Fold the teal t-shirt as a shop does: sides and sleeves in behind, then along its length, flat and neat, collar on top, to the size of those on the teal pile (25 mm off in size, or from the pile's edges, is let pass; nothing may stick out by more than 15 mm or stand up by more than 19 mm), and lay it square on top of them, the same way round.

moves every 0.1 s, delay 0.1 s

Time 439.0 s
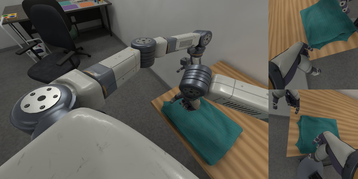C554 R550606310468593515595532504023t515520624i515574625m506543574r490540566l479539560e610555257 L576615361465593513436466569055t515501624i515405626m507456574r490460566l479461559e507559341 E539554

hold
B500500497
B500500489
B500500477
B500500464
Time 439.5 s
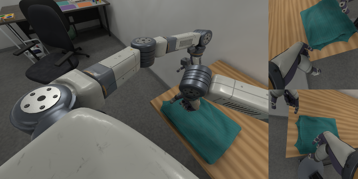C554 R550606310468593515595532504023t515520624i515574625m506543574r490540566l479539560e610555257 L577615361465593513436466569055t515501624i515405626m507456574r490460566l479461559e508559340 E539554

B500500453
B500500443
B500500435
B500500430
B500500426
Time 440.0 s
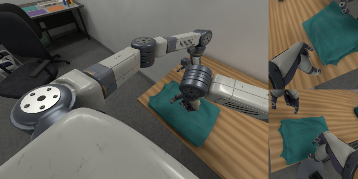C554 R550606310468593515595532504023t515520624i515574625m506543574r490540566l479539560e610555257 L576615361465593513436466569055t515501624i515405626m507456574r490460566l479461559e507559340 E539554

L500500500 B500500423
B500500422
B500500425
B500500429
B500500435
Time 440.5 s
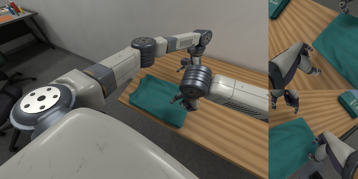C554 R550606310468593515595532504023t515520624i515574625m506543574r490540566l479539560e610555257 L576615361464593513436466569055t515501624i515405626m507456574r490460566l479461559e507559340 E539554

B500500443
B500500453
B500500463
B500500475
B500500487
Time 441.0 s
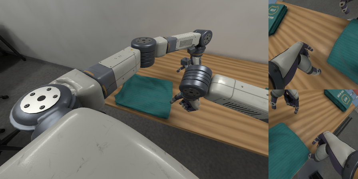C554 R550606310467593515595532504023t515520624i515574625m506543574r490540566l479539560e610555257 L576615361464593513436466569055t515501624i515405626m507456574r490460566l479461559e507559341 E539554

hold
hold
hold
hold
hold
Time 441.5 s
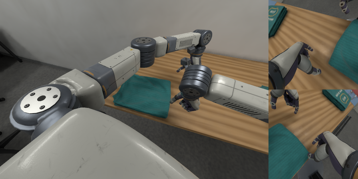C554 R550606310468593515595532504023t515520624i515574625m506543574r490540566l479539560e610555257 L576615361465593513436466569055t515501624i515405626m507456574r490460566l479461559e507559340 E539554

R501505500t500494500i500506500 L496502496499497501500t500493500i500506500
R502511500500500501500 L492505493499494502500t500488500i500511500
R502514500 L489507492499493502500t500488500i500511500
R502514500 L490507491499493502500t500495500i500504500
R503514500500500501500 L490507490498493502500t500490500i500509500m500500499r500500499l500500499
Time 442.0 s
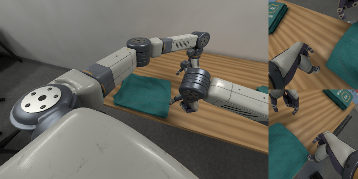C554 R551611310467593515594533504032t515515624i515579625m506543574r490540566l479539560e611558256 L573617357461592509431465564038t515489624i515416626m507456574r490460566l479461559e501561344 E539554

R503514500 L490506491498493502500t500497500i500504500m499500500r499500500l500499500
R503514500501500501500 L490506491499493502500t500498500r500500501
R502514500 L490507491499492502500m500500501r500500501l500500501
R503514500500500501500 L489507491498492502500
R502514500500500501500 L490506491498493501500
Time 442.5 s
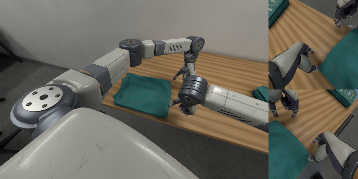C554 R552618310465592515594534504032t515514624i515579625m506543574r490540566l479539560e611562254 L568621353458591501425464555033t515486624i515420626m506456574r490460566l478461560e493565348 E539554

R502514500 L491507492498493501500
R502513500501500501500 L492509493499493502500
R501514501 L494510495
R501514500e499505499 L496511497
R500514500e498504501 L497513499
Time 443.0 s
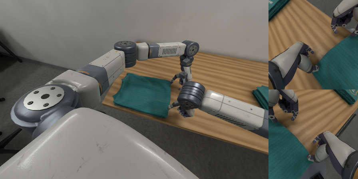C554 R553625310464592516593536505032t515514624i515579625m506543574r490540566l479539560e612566252 L564625349456590496421463549033t515486624i515420626m506456574r490460566l478461560e488568349 E539554

R499514501 L498514500
R499514501 L499514500e500504499
R499511500 L500511500e500502499
R498508500 L499508500e501501500
R498505500 L498505501
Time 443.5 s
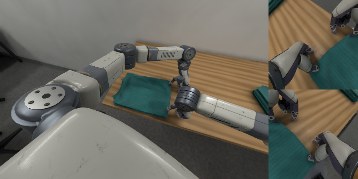C554 R552631310464592516593536505032t515514624i515579625m506543574r490540566l479539560e611568252 L563631349456590496421463549033t515486624i515420626m506456574r490460566l478461560e488570349 E539554

R497503501 L496503502
R495501502 L495501502
R493500502 L494501502
R493500502 L493501502
R493500502 L492501502
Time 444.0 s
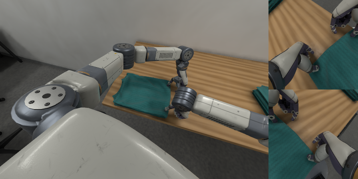C554 R550632311464592516593536505032t515514624i515579625m506543574r490540566l479539560e610569254 L561631350456590496421464549033t515486624i515421626m506456574r490460566l478461560e486570349 E539554

R493500502 L492501502
R492500503 L492501502
R493501502 L493501503i499500499
L495501502
hold
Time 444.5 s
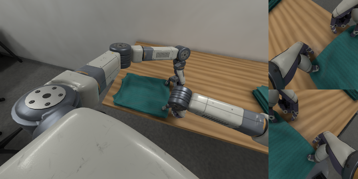C554 R546632312464592516593536505032t515514624i515579625m506543574r490540566l479539560e607570256 L558632351456590496421464549032t515486624i515421625m506456574r490460566l478461560e482570351 E539554

R500500500
hold
hold
R505499499t500504500i500498500 Li501500501
R511499497t500509499i500493500m500500498r500500499l500500499
R514499496t500504500i500498500m500501500r501500500l500501500
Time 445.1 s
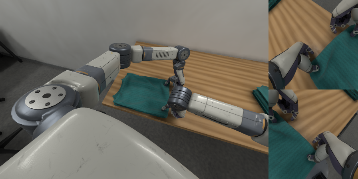C554 R548631311464592516593536505030t515516624i515578625m506543574r490540566l479539560e608570255 L558632351456590496421463549032t515486624i515421625m506456574r490460566l478461560e482570351 E539554

R513499495t500508499i500492499m500500499r500500499l500500499
R508500497t500501500i500498500m500500501r500500501l500500501 Li500499500
R502501499t501514497i502484497m500500499r500500498l500500499
R498503500t500499501i500499501m500500501r500500501l500500501 Li500498500
R498503500t500509499i500491499m500500499r500500499l500500499
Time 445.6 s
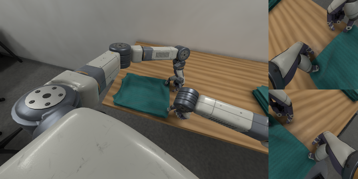C554 R551631310464592516593536505012t516528623i516566624m506544573r490540565l479539559e610570253 L557632351456590496421463549032t515486624i515422625m506456574r490460566l478461560e482570351 E539554

R498503500t499494502i498506502m500500501r500500501l500500501
hold
R499501500
R499501500 Lt500496500i500503500
R497501501t500498500i500501500e498496504 L499501501t500492499i500507499m500500499r500500499l501500499
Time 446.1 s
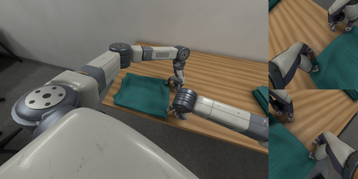C554 R551632310464592516593536505018t515524625i515570626m507544574r490540566l478539560e610570253 L557632351456590496421463549032t515486624i515421625m506456574r490460566l478461560e482570351 E539554

R494500502t500498500e496497506 L497501501t501482497i501518497m500500497r500500497l501500497
R493500502 L496500502t502473493i503527493
R493500502i500501500 L496500501t500504501i500495501m500500501r500500501l500500501
R493501502 L497500501r500500502l500500502
R492501502 L497500501i498482504
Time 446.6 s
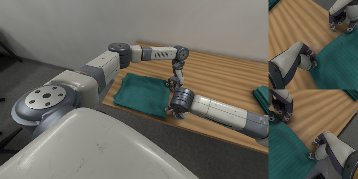C554 R548633311464592516593536504020t515522624i515571626m507544574r490540566l478539560e608570255 L556632351456590496421463549009t516470622i516436624m506456573r490460565l479461558e481570351 E539554

R492501502 L497500502
R493501502 L497500502i500499500
Lt500501500
R498501501i500501500
hold
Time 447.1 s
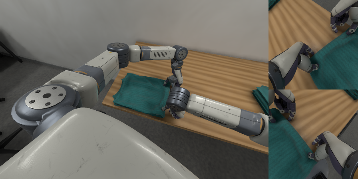C554 R545633311464592516593536505020t515522624i515571625m507544574r490540566l478539560e606570257 L555632352456590496421463549026t515481624i515425625m506456574r490460566l479461559e480570351 E539554

hold
hold
hold
Ri500501500
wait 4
Ri500502500
hold
hold
hold
Rt500499499
hold
hold
hold
Rt500500501
Ri499502501
L502494499
L505487499t500498500i500502500
L509488497t500495499i500504499
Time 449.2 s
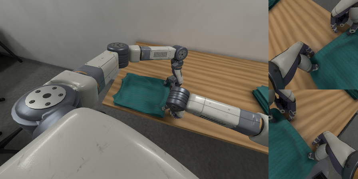C554 R545633312464592516593536505020t515522624i515571625m507544574r490540566l478539560e606570257 L555630352456590496421463549026t515481624i515425625m506456574r490460566l479461559e481569351 E539554

L512495496t500499500i500502500
L513500496
Ri500502500 L514501497t500499500i500502500
L510503498t500495499i500504499
Rt499499500 L504505500t500498500i500502500
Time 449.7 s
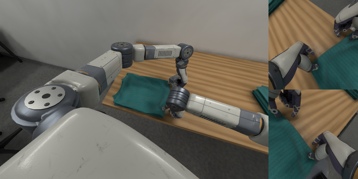C554 R545633312464592516593536505020t515522624i515571625m507544574r490540566l478539560e606570257 L561628350456590496421463549022t515479624i516428625m506456574r490460566l479461559e487569350 E539554

L500507501t500495499i500505499
L498508501t500501501i500499501
L499508500t500496500i500504500r500500499
L499507501t500502501i500498501r500499500
L500505501
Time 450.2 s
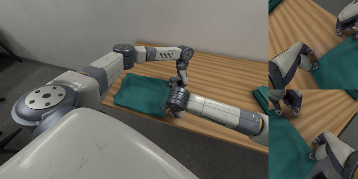C554 R545633312464592516593536505020t514522624i515571625m507544574r490540566l478539560e606570257 L562632350456590496421463549016t515475624i516432625m506456574r490460566l479461559e487571349 E539554

Lr500500501
Rt501500500 L498501500i499499500
L495500501i499498500
L493501502
L492501503
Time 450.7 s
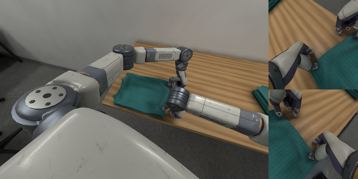C554 R545633312464592516593536505020t515522624i515571625m507544574r490540566l478539560e606571257 L560632351456590496421463549019t515477625i515430625m506456574r490460566l479461560e485571350 E539554

L493501503
L492501503
Ri500503501 L492501502
L493501502t500501500
L495501502
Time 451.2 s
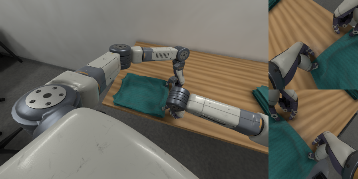C554 R545633312464592516593536505020t515522624i515571626m507544574r490540566l478539560e606570257 L557632352456590496421464549019t515476625i515429625m506456574r490460567l479461560e481571351 E539554

Li500499500
Rt499500500i499503500
Lt500501500
hold
Rt500501500i500498500 Lt500498500i500501500
R498501500t501508498i501491498m500500499r500500499l501500499 L499501501t501492499i501507499m500500499r500500498l500500499
R496501500t501517496i502482495m500500497r500500497l501500497 L498501502t501484496i502515496m500500497r500500497l500500497
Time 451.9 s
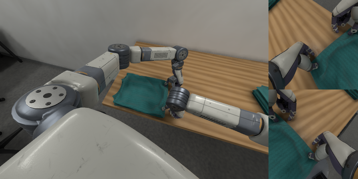C554 R545633312464592516593536505019t515523624i515570625m507544574r490540566l478539560e606571257 L556632352456590496421463549018t515476624i515430625m506456574r490460566l479461560e481571351 E539554

R495501501t503528491i504473490 L497501502t502474491i503526491r500500497l501500497
R496500501t503524492i504477491m500500497r500500497l501500497 L497501501t502476491i503522491m500500497r500500497e497498501
R497501500t499490504i498511505m500500503r500500503l500500502 L498501501t499510503i499491504m500500503r500500502l500500502e498497501
R497501500t500500501i499501502m500500502r500501502l500500501 L498501501t500500501i500499502m500500502r500500501l500500502
R497501500t501515494i500486494m500500499r500501499l500501499 L498501502t501486495i502513495m500500499r500499499l500499499
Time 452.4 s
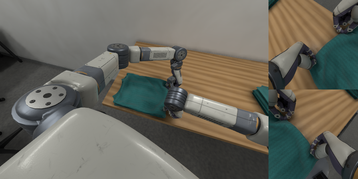C554 R543633312464592516593536504000t516538622i518555623m507543572r490540564l479539558e605571258 L555633353456590496421463549000t516461621i517444623m507456572r490460564l479461558e480571351 E539554

R497501500t503531485i505470483r500500497l500500497 L497501502t504470486i506529485r500500497
R497501500i505475485m500500497r500500497l501500498 L497502502m500500497r500500497
R497501500i505475486m500500497r500500497l500500498 Lt503475486i505525486m500500497r500500497l500500498
R497501500t504526486m500500497l501501498 L498501501t504474486i506526485m500500497r500500497l500499498
Rt504526486i505473485m500500497r500500497l500500498 L498501502m500500497l500499498
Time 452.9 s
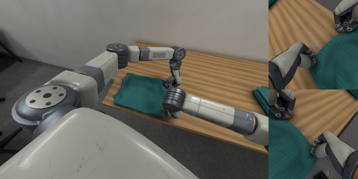C554 R542634312464592516593536505000t515543621i517551622m507544569r490540561l479540555e604572259 L554634353456590496421463549000t516456621i517448622m507456569r490460561l479460555e479571351 E539554

R498500500t505527486i506472484m500500497r500501497l500501498 L498501502t504473486m500500497r500499497l500499498
Rt505528485i506472483m500500497l500500498 L498500501t504473485i506527484m500500497l500499498
Ri506471482m500500497r499501498l500501498 Li506528484m500500497l500499498
Rt505529484r499501498 Lt504473485r499499498l500499498
Rm500501498 Li506529483m500499498
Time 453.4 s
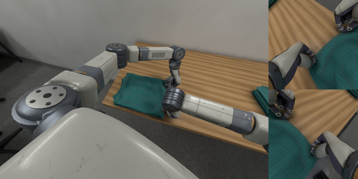C554 R541634312464592516593536505000t515543621i517551623m507544564r490541557l479541552e604572259 L553633354456590496421463549000t515455621i517447623m507456564r491459557l478458552e478571352 E539554

Rr500501499l500501499 Lt504472485r499499499
Ri506470482r500502499 Lt505472484r500499499
Li506529482
Rt505529484i506470481 Lr500499500
Rt505530484i506470481
hold
R500497500 L500498501
R500493500t506530483i507469480 L500493501
R500490500 L500490500
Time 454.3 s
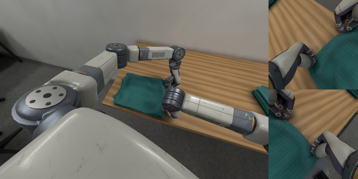C554 R541632311464592516593536505000t514544622i517551624m507545563r490543556l478542551e604571259 L553632354456590496421463549000t515455621i517447623m507455563r490457556l478458551e478571352 E539554

R500489500 L500489500
R500489500 L500489500
R500489500 L500489500
R500489500i507469481 L500489499t505472484
R500489500 L500489500t500505503i499496502m500501505r500502505l501502504
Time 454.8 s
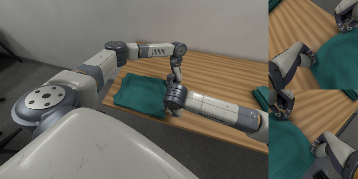C554 R541627311464592516593536505000t514544622i517551624m507545563r490543556l478542551e604569260 L553627354456590496421463549000t515455621i517447623m507455563r490457556l478458551e478568352 E539554

R500493500t502499503i500500502m499499511r500497510l501497509 L500492500t500502503i499498502m499501511r500503510l501503509
Li499499502
Rt501502502i500498500 Li500503501
Rt501506499i501495498m500500503r500500503 Li501505500m500500502
Rt501505498m500500499r500500499l500500499 L500500500t502485494i503516493m500500499r500499499l500500499
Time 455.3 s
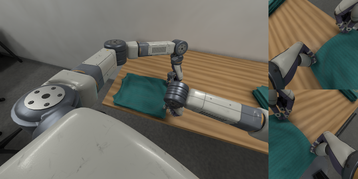C554 R541625311464592516593536505000t514541625i517553626m506544574r490540566l479539559e604568260 L553625354456590496421463549000t514458624i516446626m506456574r490460566l479461560e477567353 E539554

Rt501505498i501495499r500500498 Lt504470486i506529484m500500497r500500497l500500497
Rt501506498i501493498m500500497r500500497l500500498 Lt503474489i504524488r500500497l501500497
Rm500500497r500500497l501501498 Lt503484494i503514494m500500497r500500497l501499497
R500500500500500499500t501504499i500496499r500500498 L500500500500500499500t503489495i502510495
R500499501499500498500t501492500i499508501m500500501r500500501l501500500 L500499500499500497500t502505499i499497499m500500501r500500501l500500501
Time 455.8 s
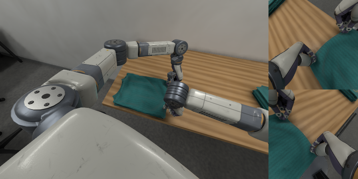C554 R541625311464592516593535505000t514541625i517552626m506544570r490540562l479540557e604568260 L553625354456590496421464549000t514455624i520448626m506456570r490460562l479460556e477567353 E539554

R500499501499500496500t501478500i499521501m500500503r500500502l500500502 L500499499499500496500t500524501i496480501m500500503r500500502
R500499501499500495500t501478500i498525501m500500504 L500499499499500496500t500531501i499473501m500500504r500501503
R500499501499500495500t500481499i499523499r500500502l500500502 L501499499498500496500t500525501i498477501r500500502l500500502
R501499501498500496500i500510498r500500502 L501499499498500495500i498489499r500500502
R501499501498500496500i500502498 L501500499498500495500i498498499
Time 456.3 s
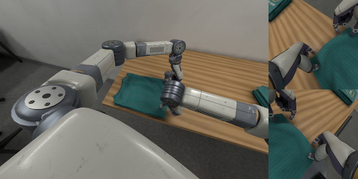C554 R542625312471595514596529504029t515517624i515579626m506544574r490540565l479539559e602567263 L553624353463593494419471550032t514485624i516420626m506456574r490460565l479460559e474569353 E539554

R500499501498500495500 L500500499499500495500t500501500l500501501
R500499501499500495500 L500499499499500495500t500499500
R500499502499500495500 L501498499499500495500
R500499502499500496500 L501499499498500496500
R501499501498500496500 L500500499498500496500i500501500
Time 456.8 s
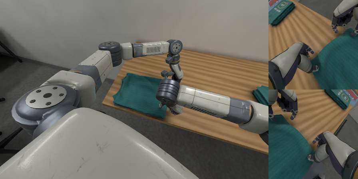C554 R542624313479597512598521503030t515515624i515578625m506544574r490540566l479539559e598565266 L554624353471595492417479551032t515485624i515421625m506456574r490460566l478461560e471570353 E539554

R501499501498500495500 L500500500498500496500
R500499501499500495500 L501499499499500495500
R500499501499501495500 L501498499499500495500
R500499501499501496500e493491507 L500499499498500495500
R500502501499500496500e493486508 L500503500498499496500
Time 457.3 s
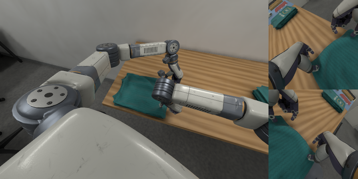C554 R543624313486598510599514502030t515515624i515578625m506544574r490540566l479539559e596564269 L555624352478597490415486551032t515485624i515421625m506456574r490460566l478461560e468572353 E539554

R500509501e495488506 L500510500
R500516500 L500516499
R501519500 L501519500
R500518500 L501518500
R500513500 L500513500
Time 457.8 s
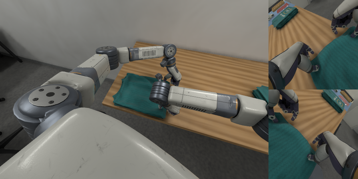C554 R543631313489599509599511502030t515515624i515578625m506544574r490540566l479539559e593563271 L555631352480597488415489551032t515485624i515421625m506456574r490460566l478461560e467576352 E539554

R500509500 L500509500
R500507500 L500507500
R500506500 L500506500
Lt501499500
hold
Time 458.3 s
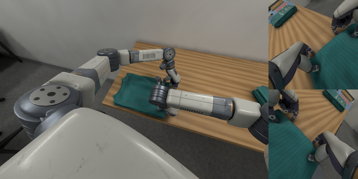C554 R543634313488599509599511502030t515516624i515578625m506544574r490540566l479539559e593565271 L555634352480597488415489551032t515486624i515422625m506456574r490460566l478461560e467577352 E539554

hold
Rt500499501
hold
hold
hold
Lt501498500
hold
Lt500498500
Lt500498500
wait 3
R499501500t500502499i500498500 L499502500t500497500i500502500
R498501500500500501500t501508499i501493500m500500499r500500499l500500499 L498502501500500501500t501491499i501508499m500500499r500500499l501499499
Rt500504499i500496500m501500500r500500501l500499500 Lt501481497i502519497m500500497r500500497l501499498
R498501500500500501500t501514498i501487498m500500498r500500498l500500498 L498502502500500502500t501476495i502522495l501500497
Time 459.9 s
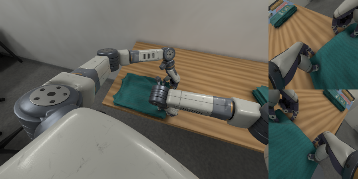C554 R542634313487599509599513502024t515520624i516573625m506544574r490540565l479539559e593565270 L554634353479597489415488551021t516479624i516430624m506456573r490460565l479461559e467577352 E539554

R498501500500500501500t500502500i500497500m500500501r500500501l500500501 L498502501t502472492i503524492m500500497r500500497l500500497
R498501500500500502500t501513498i501487497m500500499r500500498l500501499 L498502501501500501500t501484496i501512497m500500497r500500497
Rt502524493i503477492m500500497r500500497l501501498 L498502501501500502500t499498501i499499502m500500497r500500497l501500498
R498501500501500502500t502527491i503474490r500500497 L498501501t499502501i499497502m500500497r500500497l501499498
Rt501520493i502483494m500500497r500500497l501500498 L498502501500500502500t499502502i499497502m500500497l500499498
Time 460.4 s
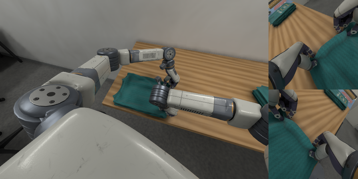C554 R541634313485598510599515502000t517535621i517555621m506544571r490540563l479540557e593566270 L553634353477597489415485551001t517465622i517442623m506456568r490460560l479460555e468576352 E539554

R498501501501500502500t501513496i502490497m500500497r500500497l500500498 L497502502500500502500t499502501r500500498l500500498
R497501501500500502500t500511497i501492498m500500497l500500498 L497502502501501503500t499503501i499498501m500500501r500500501l501500500
R497501500500500503500t500510497i501492498m500500497r500500497l500500498 L497502502501501503500t499505502i499496501m500500508r500500507l500501506
R497501500501500503500t500508498i501494499m500500497r500501497l500501498 L498502501501500503500t498507502i499496501m500500505r500500505l500501504
R498501500501500503500t500509498i501492498m500500497l500501498 L498502502501500503500t498505502m500500506r500499505l500501505
